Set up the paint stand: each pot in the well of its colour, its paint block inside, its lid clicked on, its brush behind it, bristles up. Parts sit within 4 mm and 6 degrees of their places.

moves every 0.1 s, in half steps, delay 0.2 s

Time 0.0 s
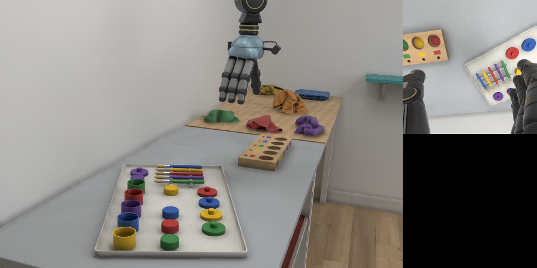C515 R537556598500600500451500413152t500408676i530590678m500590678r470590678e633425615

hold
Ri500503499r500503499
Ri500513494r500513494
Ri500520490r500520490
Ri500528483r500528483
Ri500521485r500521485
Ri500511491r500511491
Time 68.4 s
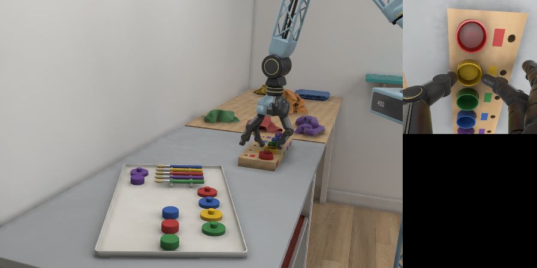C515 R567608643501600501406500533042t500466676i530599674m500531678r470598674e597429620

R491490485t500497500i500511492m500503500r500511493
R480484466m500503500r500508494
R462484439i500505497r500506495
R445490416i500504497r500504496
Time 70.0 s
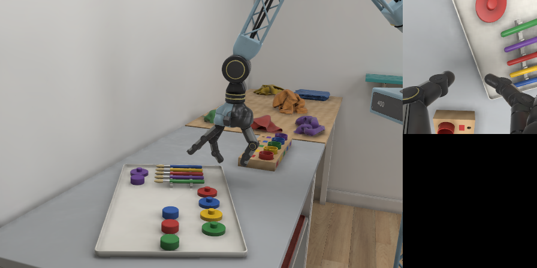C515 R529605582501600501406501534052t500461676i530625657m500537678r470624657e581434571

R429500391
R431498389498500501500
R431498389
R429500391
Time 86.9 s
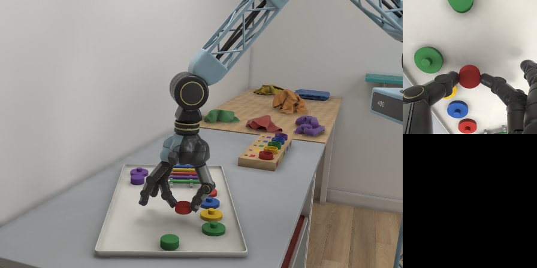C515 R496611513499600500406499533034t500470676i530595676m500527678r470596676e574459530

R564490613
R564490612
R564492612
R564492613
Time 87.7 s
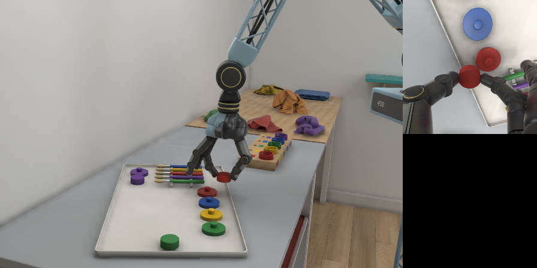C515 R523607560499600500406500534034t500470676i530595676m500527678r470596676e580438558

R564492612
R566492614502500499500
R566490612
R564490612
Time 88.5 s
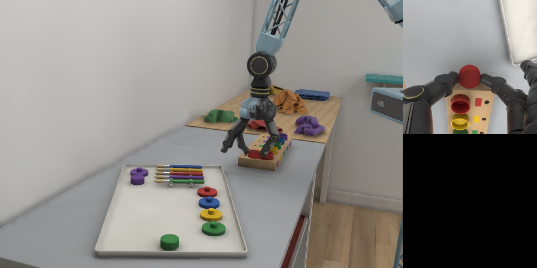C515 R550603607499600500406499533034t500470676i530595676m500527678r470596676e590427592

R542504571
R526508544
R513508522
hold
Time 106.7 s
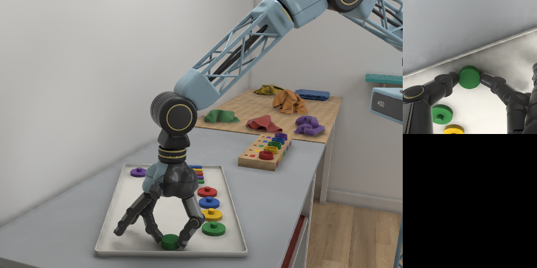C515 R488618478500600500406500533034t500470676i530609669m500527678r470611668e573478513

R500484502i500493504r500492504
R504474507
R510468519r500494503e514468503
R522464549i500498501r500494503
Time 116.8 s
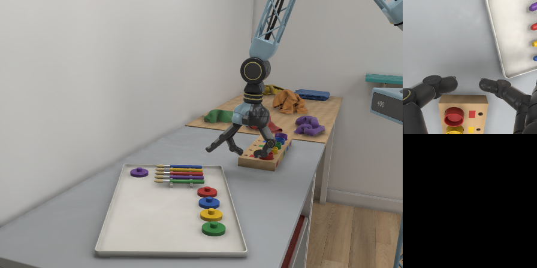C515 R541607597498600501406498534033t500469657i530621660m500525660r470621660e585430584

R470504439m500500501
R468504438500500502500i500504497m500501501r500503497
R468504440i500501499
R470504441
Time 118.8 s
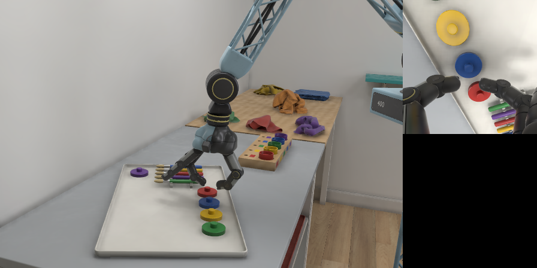C515 R512612539495600502406495534029t500473658i530622659m500525660r470625657e579445541

R496504491
hold
hold
hold
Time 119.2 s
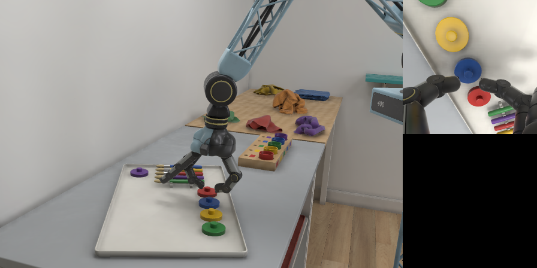C515 R511613537495600502406495534029t500473658i530622659m500525660r470625657e578447539

R502512500
R502526500
R500534500498498500500
R500532500t500502500i500502498m500498500
R500526500t500505500m500494500
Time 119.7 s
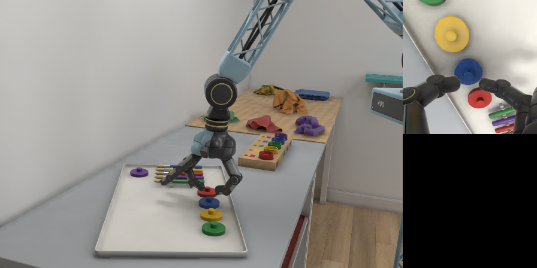C515 R511615537495600502406494534029t500473658i530622659m500525660r470625657e577449539

R500518498t500508500m500491500
Rt500511500i500503497m500494500
R501502502m500494500
Rt500498500m500500499
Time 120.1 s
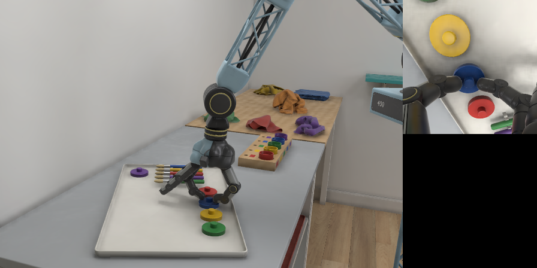C515 R511621537495600501406495533020t500477658i530621660m500520661r470625657e574452540

Rt500496499i500503497m500495498r500499501
Rt500498498i500500499m500492496r500494505
R500502500t500502498i500496503m500491496r500493506
Ri500494505m500494496r500492506
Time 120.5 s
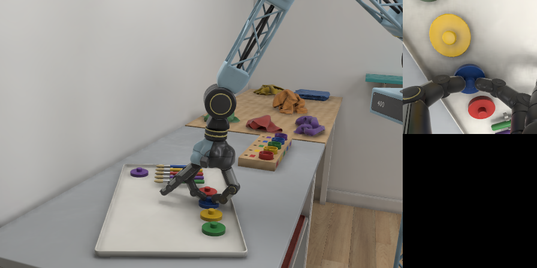C515 R511621537495600501406495533014t500480658i530621661m500518661r470625657e574452540

Rt500505498i500494504m500493497r500492506
Ri500496503r500492506
Ri500497502r500492505
R500498500i500495503r500492505
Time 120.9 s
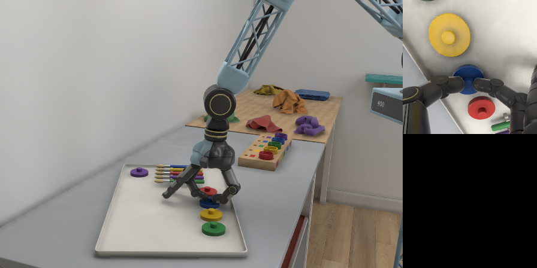C515 R511621537495600501406495533012t500479657i530612667m500515659r470616664e574453540

R500492500i500497502r500492505
R502486500i500497502r500492505
R504474507i500497502r500492505
R510466519i500498501r500493503
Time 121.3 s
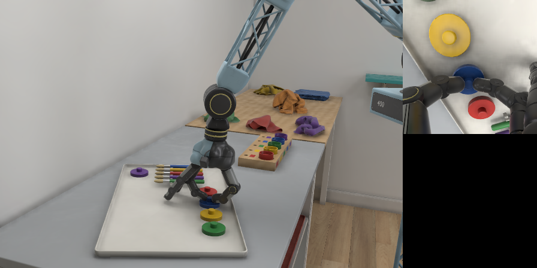C515 R511621537495600501406495533011t500480657i530607671m500515660r470606671e574452540

R524462552
R540466585
R553474609i500498501r500498501
R556482618
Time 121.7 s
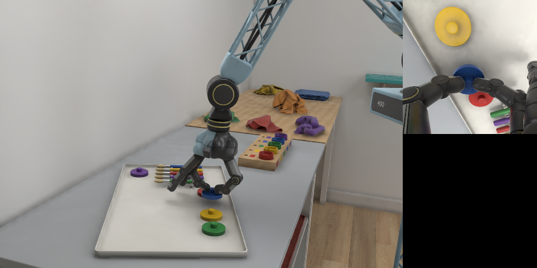C515 R512616539495600501406495533011t500480657i530605672m500515660r470597675e577446544

R559488623
R561490623i500497501
R561492623
R559492623i500497501
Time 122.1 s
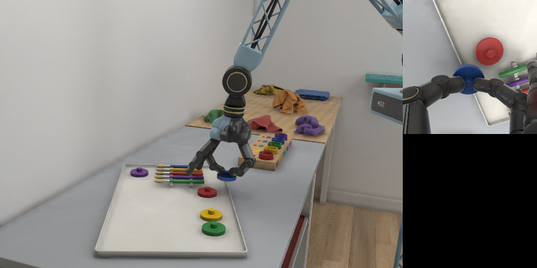C515 R525610565494600501406494533011t500480657i530603673m500515660r470595676e580437561

R559492623i500496502
R561490623i500495502
R560490621
R558492618e528486577
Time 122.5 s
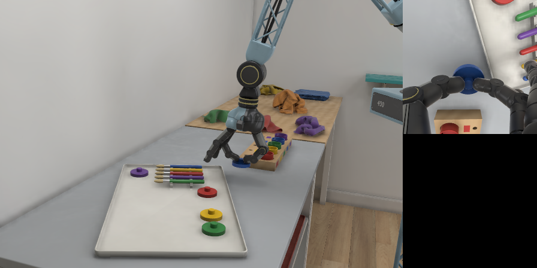C515 R537608591494600501406494533011t500480657i530599674m500515660r470595676e583432581

R557492616e527488565
R559492616e527490563
R558490618502502499500e533492571
R557492616e540494578
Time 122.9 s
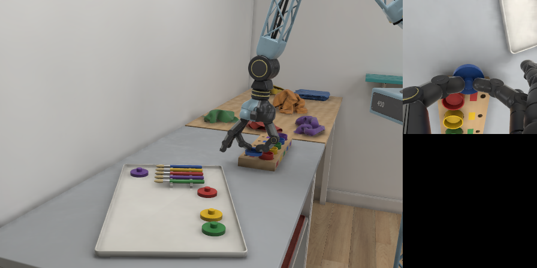C515 R550607616495600501406495533011t500480657i530595676m500515660r470595676e590429599

R557492616e542496579
R559492616e544496577
R560492619e547498576
R560494621e549502575
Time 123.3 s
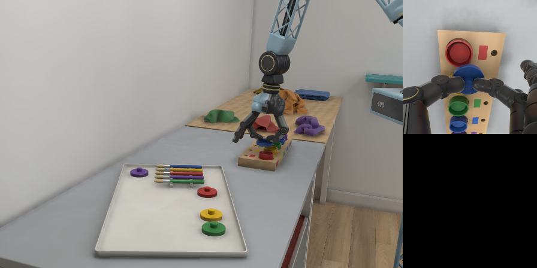C515 R562605641495600501406495533011t500480657i530595676m500515660r470595676e598427616

R556500613e544508571
R549508599e534514567
R535516571e520518553
R521522538e506520534
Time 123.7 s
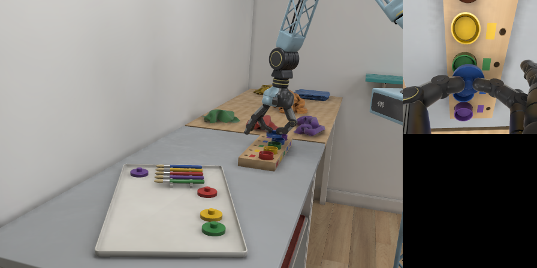C515 R574604665495600501406495533011t500480657i530595676m500515660r470595676e608428633

R507518514e496514517
Re495506505
R500500500
hold
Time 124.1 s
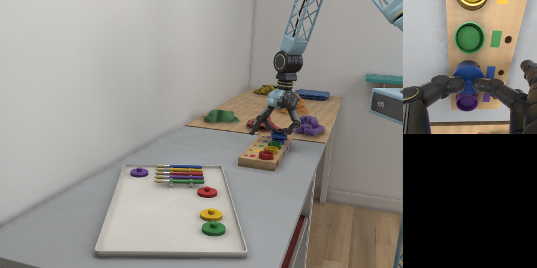C515 R579608676495600501406495533011t500480657i530595676m500515660r470595676e611431641

hold
R500502498500500502500
R503504497502500509500e524500519
R507506498502500517500e548500537
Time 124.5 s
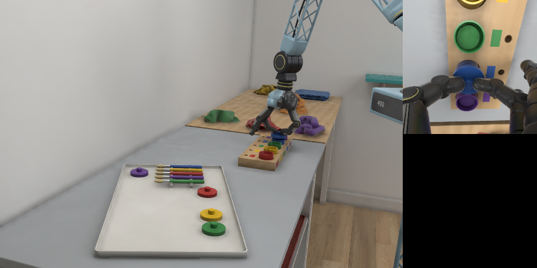C515 R579608676495600501406495534011t500480657i530595676m500515660r470595676e610431641

R506508500502500515500
R504508501
R496508499
R496504501
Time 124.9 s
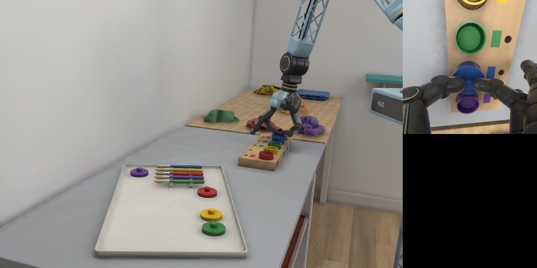C515 R580609675487599503407487533011t500480657i530595676m500515660r470595676e617431647

R496504501497500495500
R496506501495498488500
R496508499495498488500
R500506500498500491500
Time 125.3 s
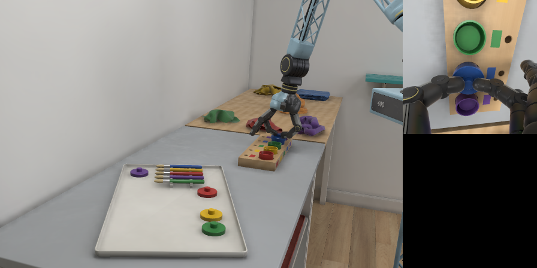C515 R579610676486599503407486534011t500480657i530595676m500515660r470595676e616432647

R501504502
hold
R500502500500500498500
hold
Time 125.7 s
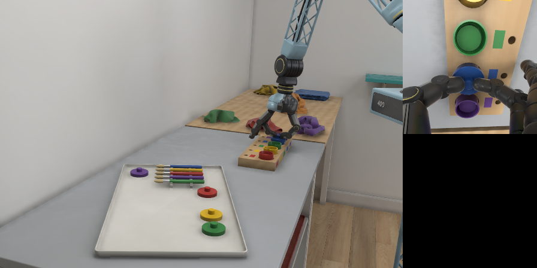C515 R579611676494600500406494533011t500480657i530595676m500515660r470595676e609434644

hold
R500506498497500495500
R500512500496500493500
R498516500498500493500
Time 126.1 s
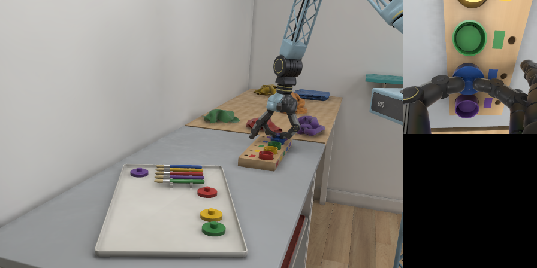C515 R579611676494600500406495533011t500480657i530595676m500515660r470595676e608434643

R500520500499500496500
R500524500
R500528500
hold
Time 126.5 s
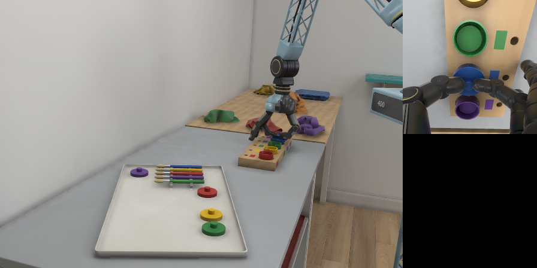C515 R579612676499600498406499533011t500480656i530595676m500515658r470595676e604436641

R500526500
hold
hold
R500514498500500502500
R500504498501500504500
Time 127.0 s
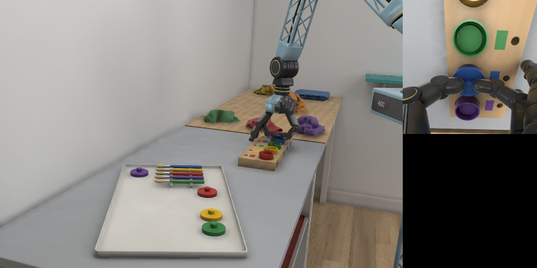C515 R579613676499600498406500533012t500480654i530595676m500515657r470595676e604436641

R502494499502500507500
R502488499502500507500
Rm500492497
R500494502501500502500
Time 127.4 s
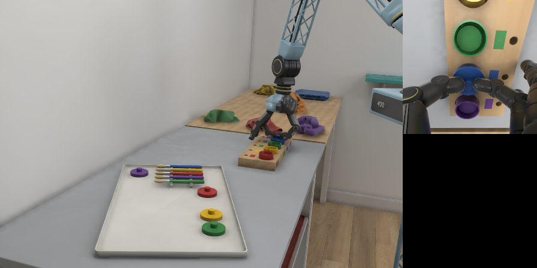C515 R579612675496600499406497533011t500480657i530595676m500515659r470595676e606435642

R498498500
hold
hold
hold
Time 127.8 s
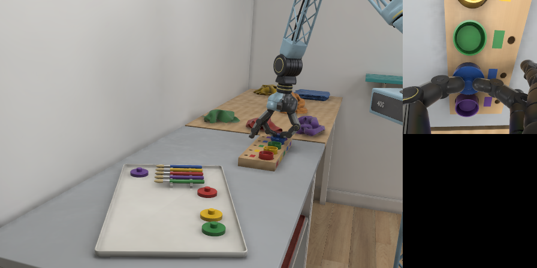C515 R579611676495600500406495533011t500480657i530595676m500514660r470595676e608434642

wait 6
R500504500
R500508500t500504499m500494497
Rt500501499m500498499
Rt500499500m500501500
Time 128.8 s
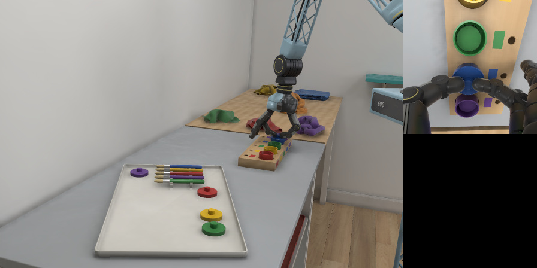C515 R579611676495600500406495533011t500480657i530595676m500514660r470595676e608434643

hold
Rt500499500
Rt500498500m500501500
Rt500496500m500503500
Rt500492501i500510495m500509500r500510495
Rt500492501i500519489m500508500r500517491
